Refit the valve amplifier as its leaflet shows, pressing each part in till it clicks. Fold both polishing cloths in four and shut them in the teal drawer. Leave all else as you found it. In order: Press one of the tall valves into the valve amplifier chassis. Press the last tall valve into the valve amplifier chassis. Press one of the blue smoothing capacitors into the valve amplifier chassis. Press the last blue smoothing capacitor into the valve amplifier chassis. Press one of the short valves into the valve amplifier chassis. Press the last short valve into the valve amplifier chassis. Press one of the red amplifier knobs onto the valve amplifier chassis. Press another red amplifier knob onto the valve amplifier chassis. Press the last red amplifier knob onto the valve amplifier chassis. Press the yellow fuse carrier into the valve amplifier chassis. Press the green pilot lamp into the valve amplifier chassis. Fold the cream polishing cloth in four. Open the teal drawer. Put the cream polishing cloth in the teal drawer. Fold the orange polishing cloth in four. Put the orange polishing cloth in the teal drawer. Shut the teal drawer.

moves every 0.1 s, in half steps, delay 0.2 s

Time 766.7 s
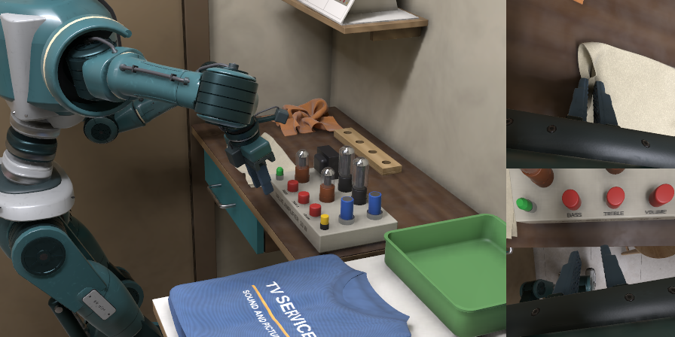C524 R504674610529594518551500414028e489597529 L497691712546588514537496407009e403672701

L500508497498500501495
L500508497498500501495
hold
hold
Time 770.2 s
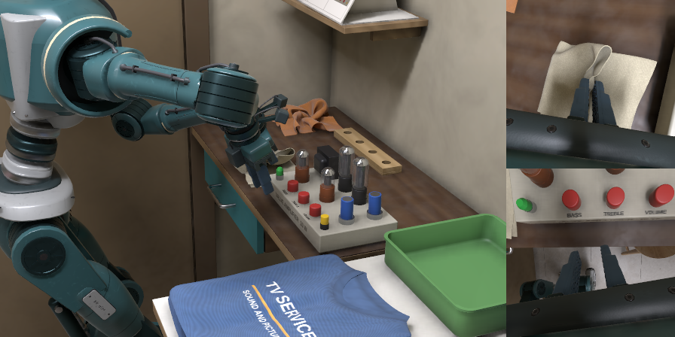C524 R504674610529594518551500414028e489597529 L510684670534582546535535413007e427661678

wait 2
L501500492497498500500
L504500483493498498500
L510500471490500498500
L510502465489500496500
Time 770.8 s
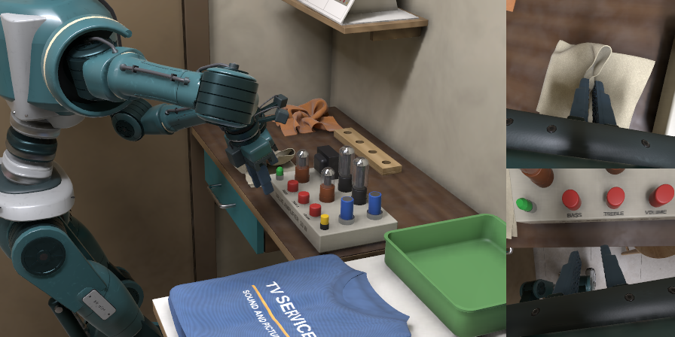C524 R504674610529594518551500414028e489597529 L510684669534582545536533413007e427661678

L510502468489500496500e506494495
L508502478492500496500e508494504
L505500490
hold
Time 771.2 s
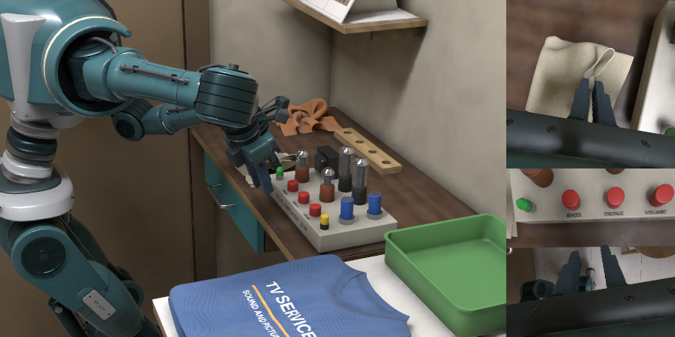C524 R504674610529594518551500414028e489597529 L512685663536585539536526410007e428660675

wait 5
L498500501
hold
hold
hold
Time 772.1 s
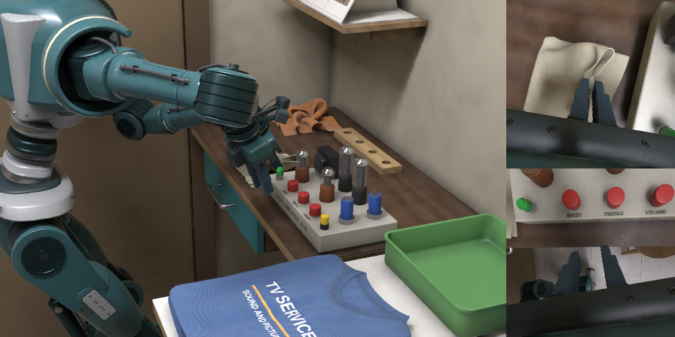C524 R504674610529594518551500414028e489597529 L512685662537585538537525410007e429660676

L502498496500500500508
L502498493500500500517e506494508
L502494490
L502490493500500500507
L502472493496500498500e512490508
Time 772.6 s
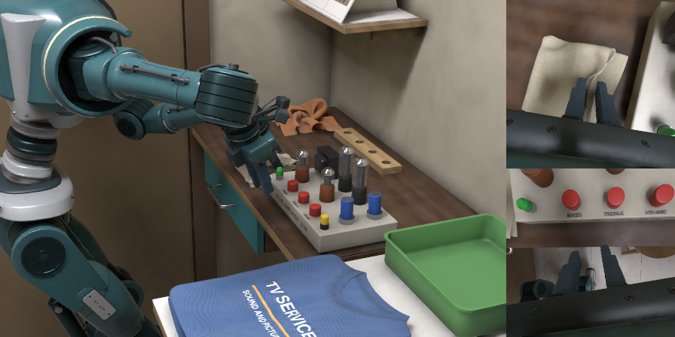C524 R504674610529594518551500414028e489597529 L512684661537585538536524410019e429659676

L502456496492500496500e515486521
L503450500491502492500e510492521
L503454500491502486500e500500516
L501472502
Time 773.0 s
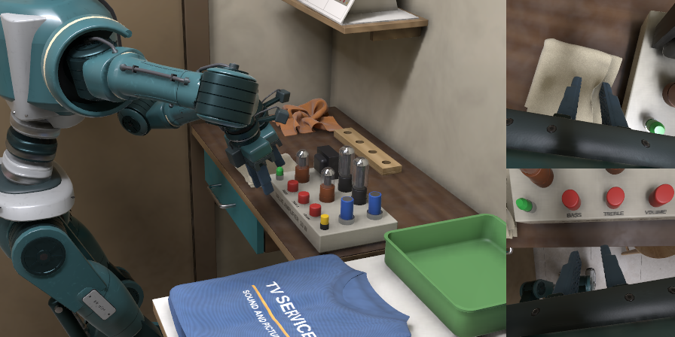C524 R504674610529594518551500414028e489597529 L512680660537585537537523410026e431657678

hold
L500498500
hold
R498500501 L501500502499502498503
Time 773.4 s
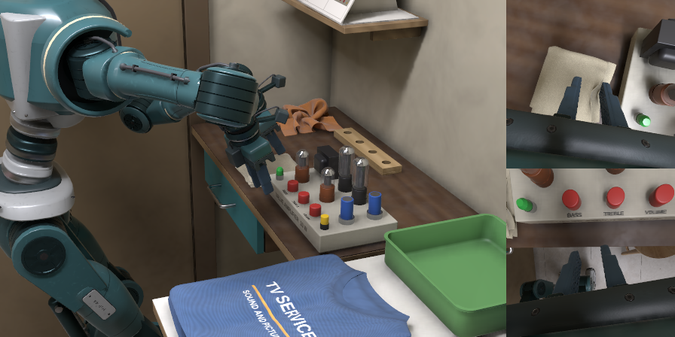C524 R504674610529594518551500414028e489597529 L513673660543584532537516409026e432657680

R491508511497494497500 L498502510
R480516520494488492500 L494506521496500501506
R467524533490480488500 L490508535493498501500
R458530543486474486500 L486510543490500501505
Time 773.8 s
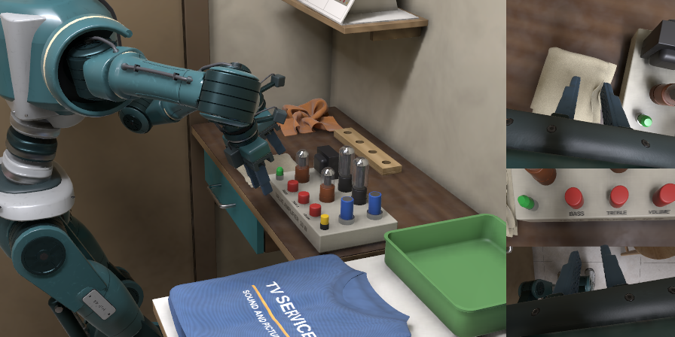C524 R504675611530594517552499415028e490597530 L513672661544584531537515408029e431658681

R455534549484472484500 L485512547489500499500
R453536550486472483500 L487512547489500499504
R452536548486472483500 L489514546489500499500
R453534547484472484500 L488518544489500499503
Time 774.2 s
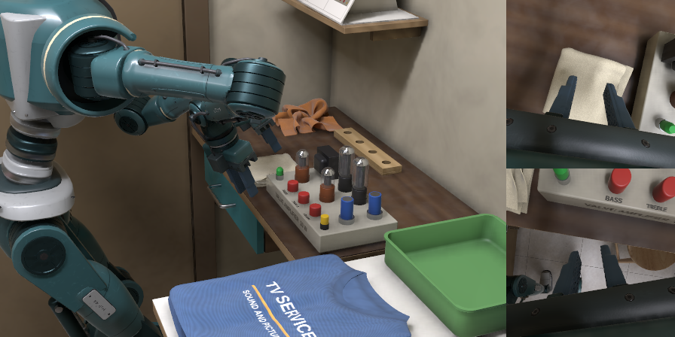C524 R495682620537592514567484427028e500600547 L510675671544586525537508407042e427661687

R455534549484472484500 L489522543486500499500
R456534547486472486500 L491524539485502497500
R462532551487472485500 L495522531487502498500
R467530551486472483500 L494518521490502498500
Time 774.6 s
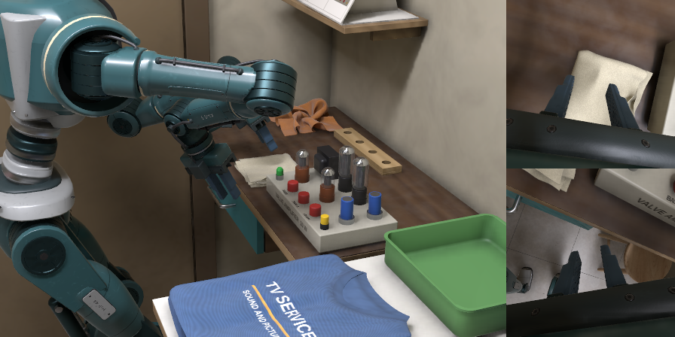C524 R485689631545588512577468445028e506608571 L508679680545588517537499407045e421664692

R472528557484470484500 L496510511
R478526558484470484500
R481524558484472484500
R481524558486472483500
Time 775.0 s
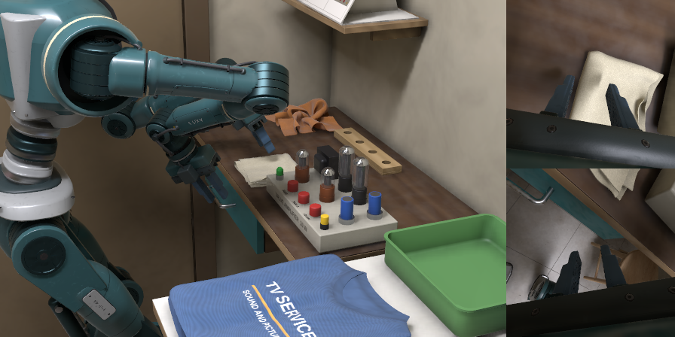C524 R479695641552584513582455463028e505615594 L507682684546588511535493407045e416667696

R482522560486472483500
R482524560486472486500
R482524560486472486500
R481524561486470483500e458518559
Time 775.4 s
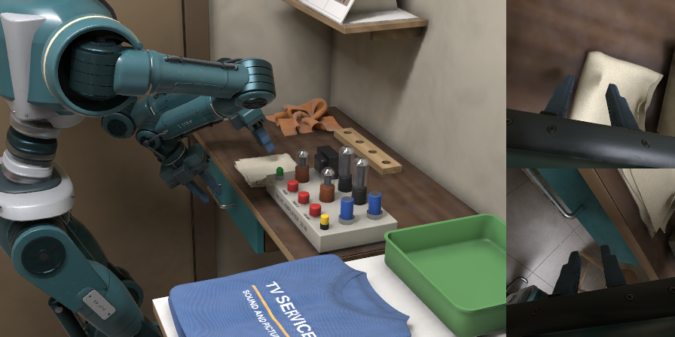C524 R475700655560578515580441489028e498618611 L507682684546588511535493407045e416667696

R483524561486470483500
R488526560486472486500
R491522552490478488500e468520530
R493518538492484491500e479530510
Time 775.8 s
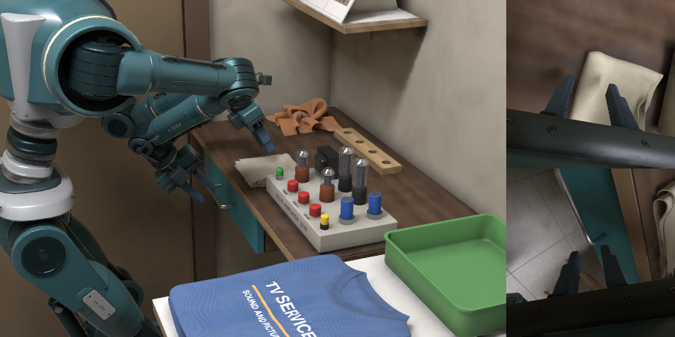C524 R471705668565573520572432512028e489621624 L507682684546588511536493407045e417667696

R495510519e492522499
R501502507499496498500
hold
hold
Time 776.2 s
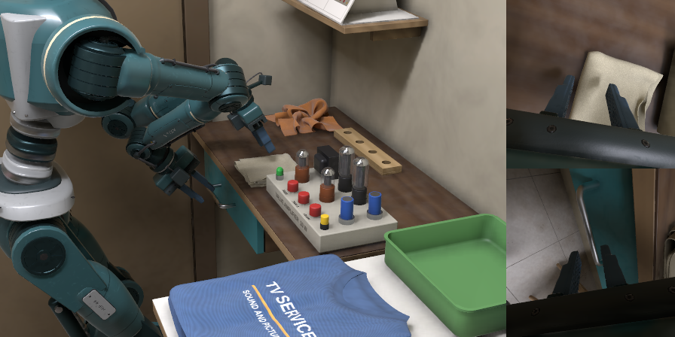C524 R470708674567571523567429522028e484626628 L507682684546588511536493407045e417667696

hold
hold
R507508502
R514514504
R524524506
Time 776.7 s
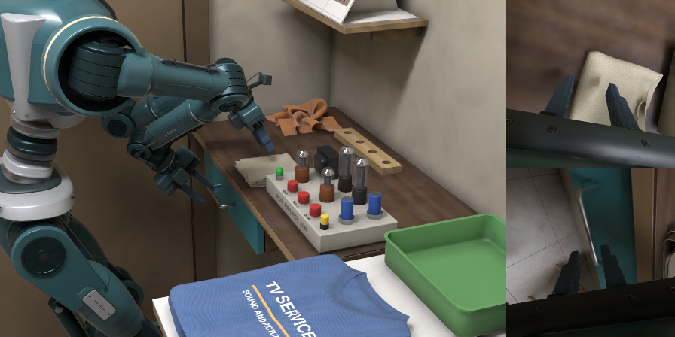C524 R470708674567571523567429523028e484626628 L507682684546588511535493407045e417667696

R529528510500500500497
R526526509
R518518506
R510510502
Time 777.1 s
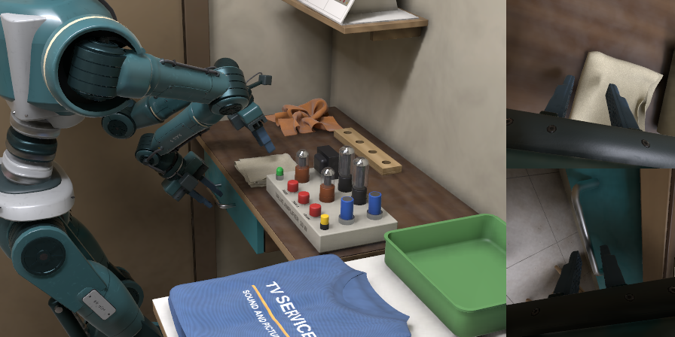C524 R475713676567571523567429523025e484627628 L507682684546588511536493407045e417667696

hold
hold
R500500500500500500474
hold
hold
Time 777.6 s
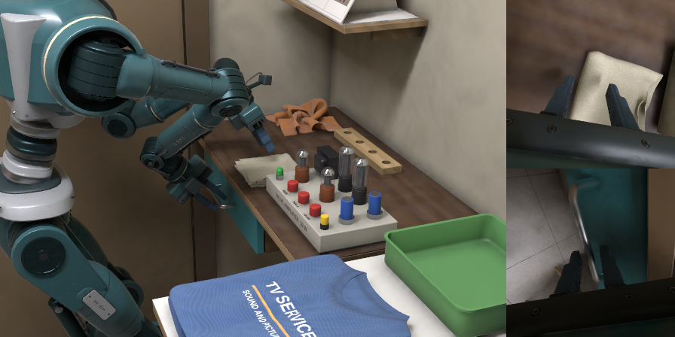C524 R477715677567571523567429523025e484628627 L507682684546588511535493407045e417667696

hold
hold
hold
hold
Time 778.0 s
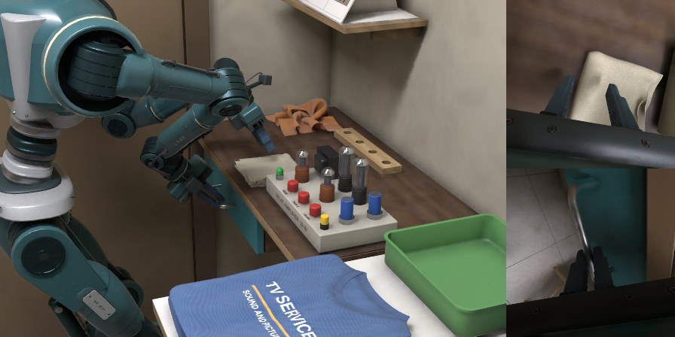C524 R477715677567570523566429523010e484628627 L507682684546588511536493407045e417667696

hold
R489502496501502504500
R479502494500502506500
R471502490498502510500
R468502490499502511500
R476502494
hold
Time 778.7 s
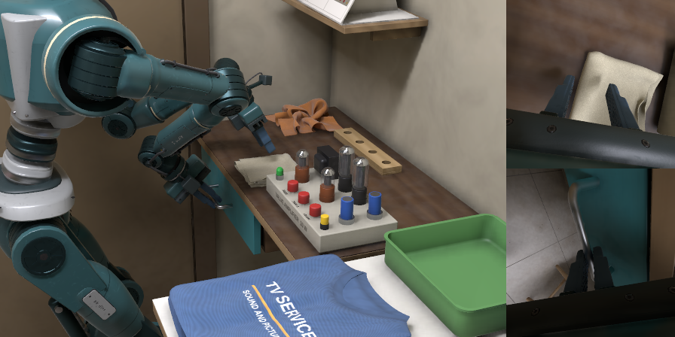C524 R475715676565572522568431524010e484628627 L507682684546588511535493407045e417667696

hold
hold
R476502494499502511500 L500500500
R463502490496502517500
R447502484495500522500e508506488
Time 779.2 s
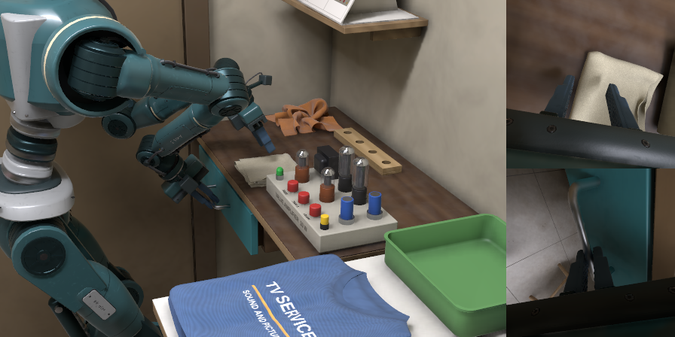C524 R474715675565573521569432524010e484628627 L507682684546588511535493407045e417667696

R436502480495500528500
R429502478493502532500
R429504478493502532500 L500498500
R428504480493502535500
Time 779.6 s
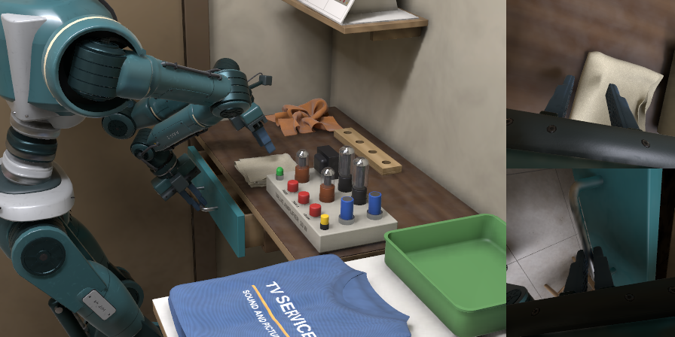C524 R465715672553583517578444528010e485628626 L507682684546588511536493407045e417667696

R428504480494502534500
R428504480494502534500
R428504480494502534500
R426504481493504535500e503522482
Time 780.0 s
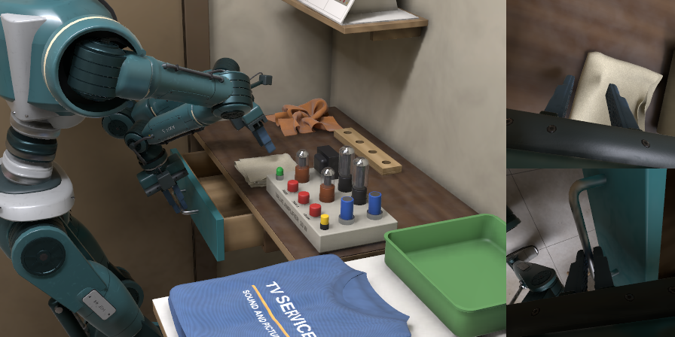C524 R453716668537592511587462531010e487628624 L507682684546588511535493407045e417667696

R426504481493504532500e500526482
R426504481495504528500
R431504483498504523500
R442504486500504516500
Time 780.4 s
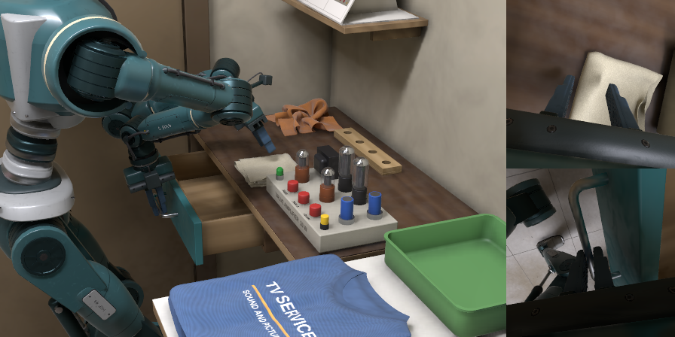C524 R440716663518598504592481533010e487631622 L507682684546588511535493407045e417667696

R454502492
R469502497
hold
hold
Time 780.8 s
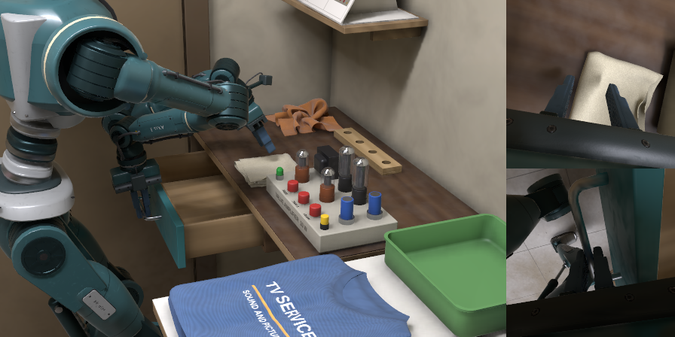C524 R432716660512599502593487533010e485634622 L507682684546588511535493407045e417667696

R488502505502504506512
hold
hold
hold
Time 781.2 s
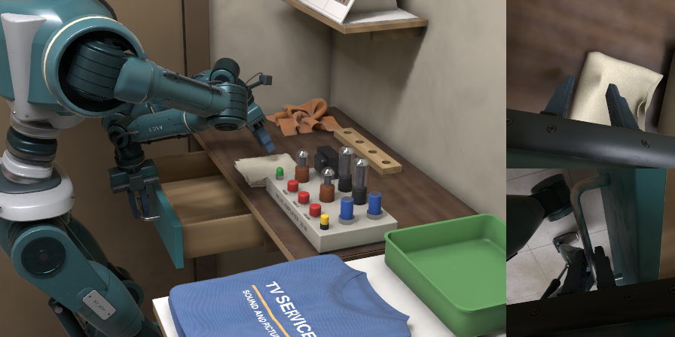C524 R430716660511599502594489533018e484634623 L507682684546588511536493407045e417667696

R502498499
R500480500
R498458501
R498430501
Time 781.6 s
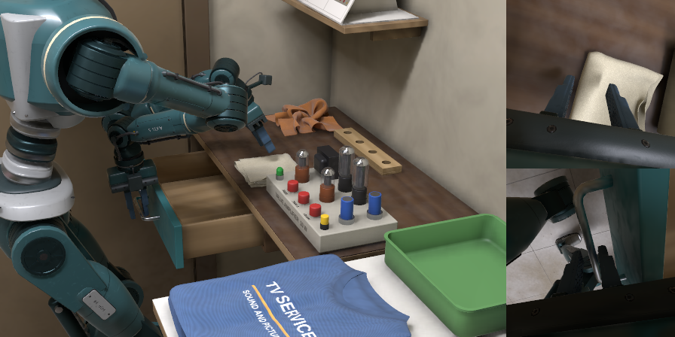C524 R430716660510599503594490532022e484635622 L507682684546588511536493407045e417667696

R500414500500500500503
R510416494502506499500e525462492
R524428485503514500503
R545452473506524500500
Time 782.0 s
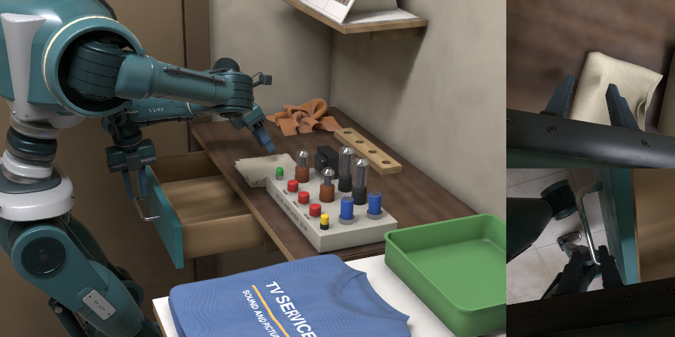C524 R429703661510599503594490532023e487628623 L507682684546588511535493407045e417667696

R561468464507532499500
R569476458508538501500
R570476456508538501503
R570478456508538501500
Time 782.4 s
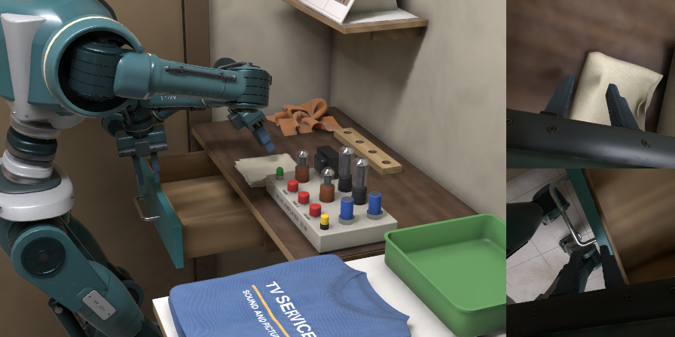C524 R440691654511599506599489513026e495622614 L507682684546588511535493407045e417667696

R570478456507538499500
R569478455507536499500
R569478452508536501503
R570480446508538501500
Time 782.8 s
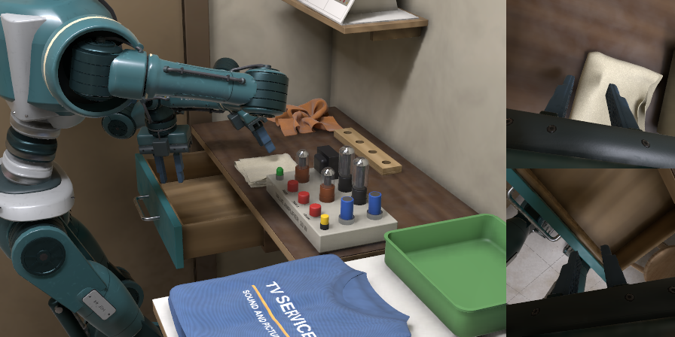C524 R454686645512599510598489484029e504617595 L507682684546588511535493407045e417667696

R569480442508538501500
R569480439508536501500
R568480441508536501504
R569480439507538499500
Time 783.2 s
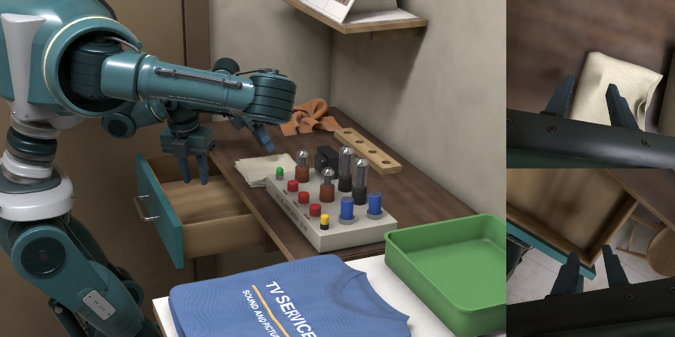C524 R467682635514598512592492461032e506612571 L507682684546588511535493407045e417667696

R569482439507538499500
R569482439508538501500
R570480441510536499503
R572480439509536498500
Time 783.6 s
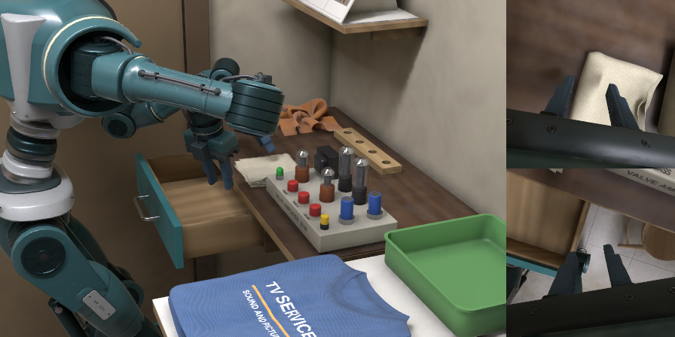C524 R481678622518597514578495437036e499607546 L507682684546588511535493407045e417667696

R568480441507536499500
R554484452506530500500
R540488464506522500500
R521494482503512500500
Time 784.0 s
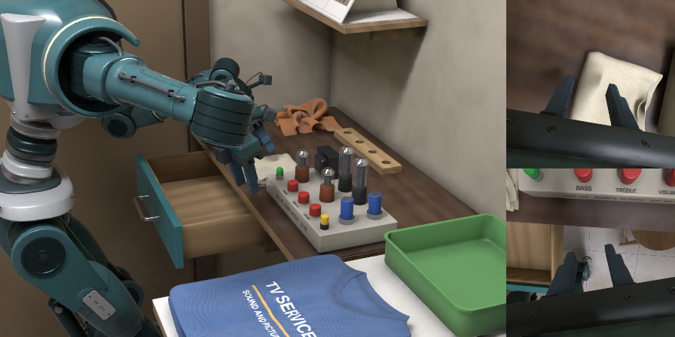C524 R497673608522596516556501417039e487604527 L507682684546588511535493407045e417667696

R508498494
hold
hold
L500506500
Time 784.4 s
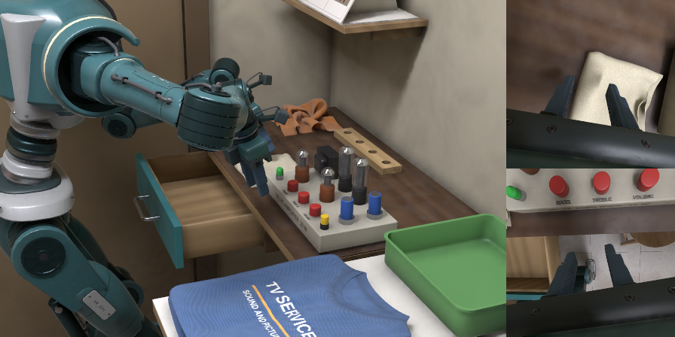C524 R501672605523596516550503413039e482603522 L507682684546588511536493407045e417667696

L502514499
L500524497
L500530497
L499534498
L500532500
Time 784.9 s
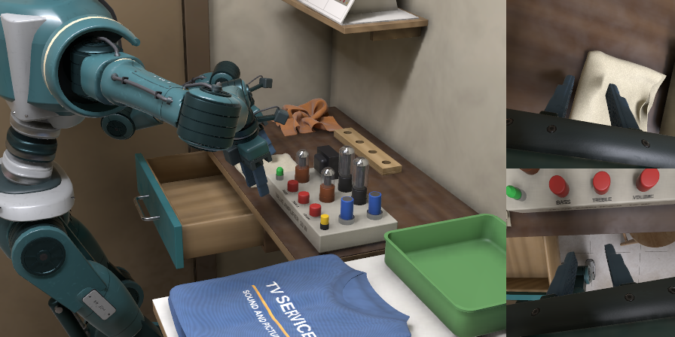C524 R501672605523596516550502413039e482603522 L507684684546588511536493407045e416667695

L500526500
L500518500
hold
hold
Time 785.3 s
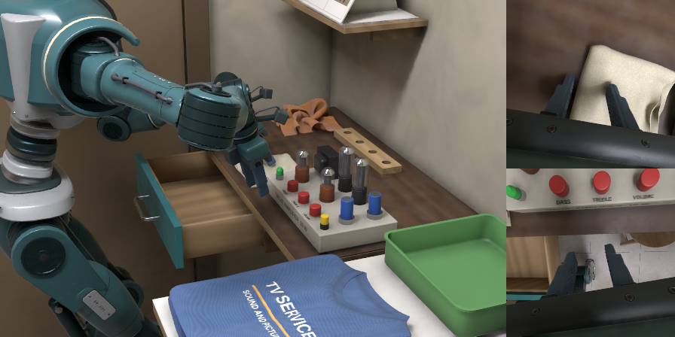C524 R501672605523596516550502413039e482603522 L507691683546588511536493407045e414669695

hold
L500508497500500503494
L500508494500500503489
L502508493
L502508496500500500494
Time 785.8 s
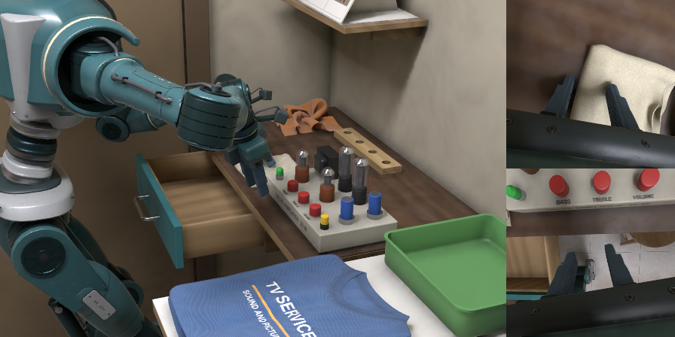C524 R501672605523596516550502413039e482603522 L507691683546588511536493407043e413669695

L500508494
L502508496501500502494
L502508493
L502508496500500503494
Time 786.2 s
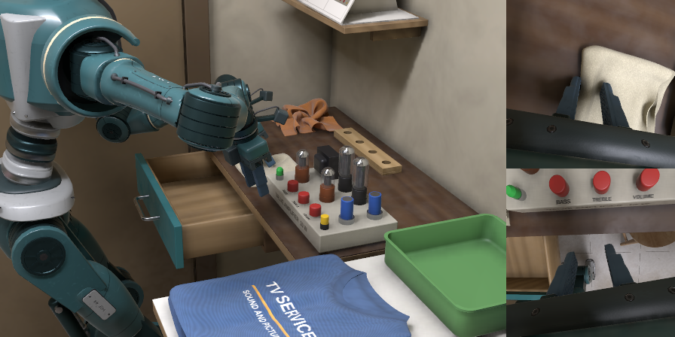C524 R501672604523596516550502413039e482603522 L508691682547588511535492407028e414669694

L502508493500500503500
L502508496501500502495
L502508493501500502500
hold
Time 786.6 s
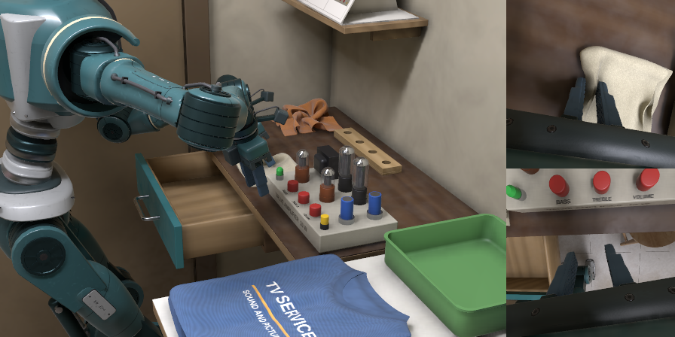C524 R501672605523596516550502413039e482603522 L508691681546588511535493407016e415668693

L500508497500500503495
hold
hold
hold
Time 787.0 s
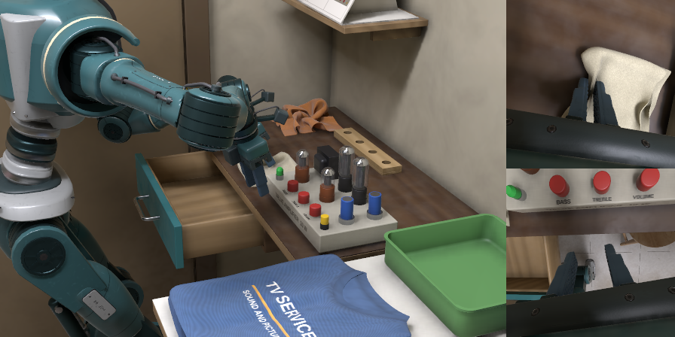C524 R501672605523596516550502413039e482603522 L508691680546588511535493407010e415668693

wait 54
L500496494
L501482492501500502500
L504462486503500503500
L506448482505500506500
L506442479505500509500
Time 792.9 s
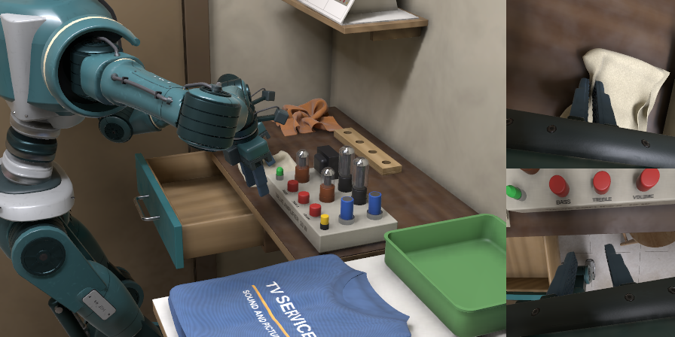C524 R501672605523596516550502413039e482603522 L508689679546588511536494407007e416668692

L506444479503500510500
L506452482502500509500
L502466487502500506500
L500484494
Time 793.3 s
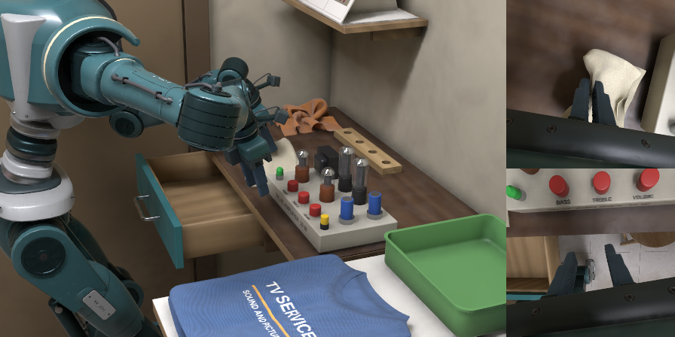C524 R501672605523596516550502413039e482603522 L510678675541590514536498407007e424663689

hold
hold
hold
L498486494502504496500e499498508
L493470488504506489500
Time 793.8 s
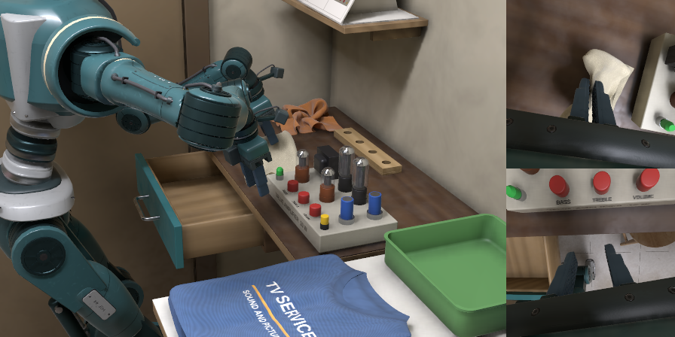C524 R501672605523596516550502413039e482603522 L510674673538591515536500407007e427661688

L479458481506510482500
L465456474506514479500
L448466473506514482500
L436478473504512486500
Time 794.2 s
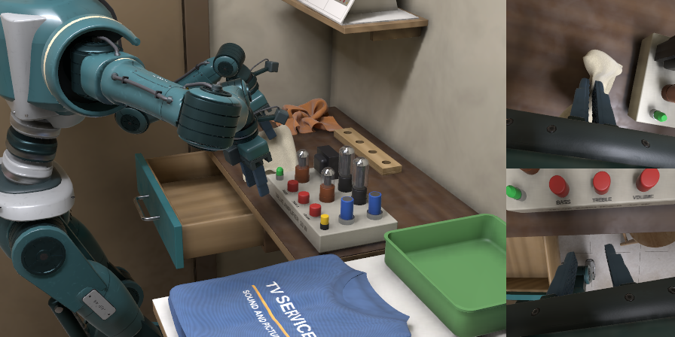C524 R501672605523596516550502413039e482603522 L509669672544589515533500406007e426661689

L430488473502512490500
L427494472502512493500
L424500472502510496500
L423504471500508497500
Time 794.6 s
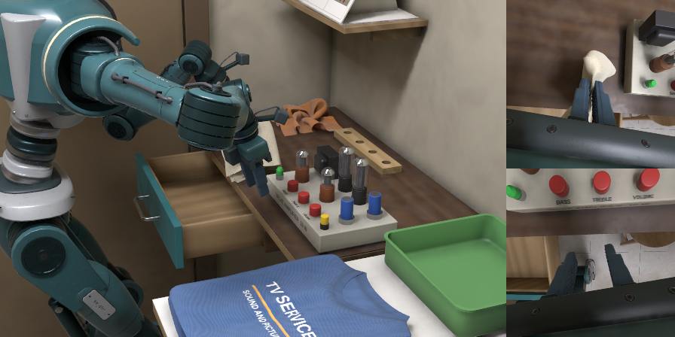C524 R501672605523596516550502413039e482603522 L495663665557581513522500403007e418667691

L423506471500508500500
L426508471500508500500
L438506476501508502500e470510505
L456506482e481506505
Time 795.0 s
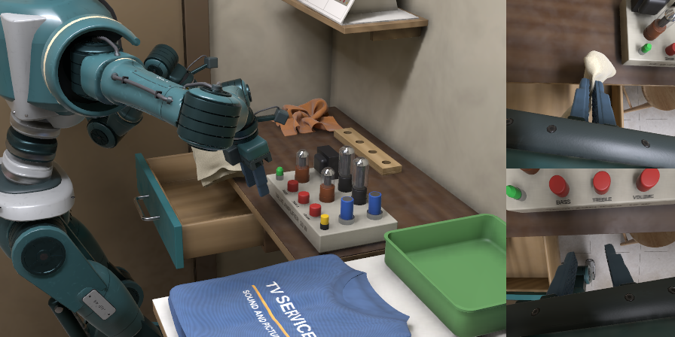C524 R501672605523596516550502413039e482603522 L481663660560580510517500401007e408672692

L477504491
hold
hold
hold
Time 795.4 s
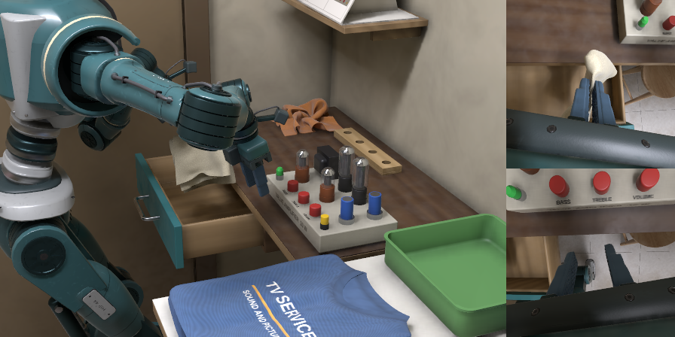C524 R501672605523596516550502413039e482603522 L469664656560580508512501401007e403673692

hold
hold
hold
hold
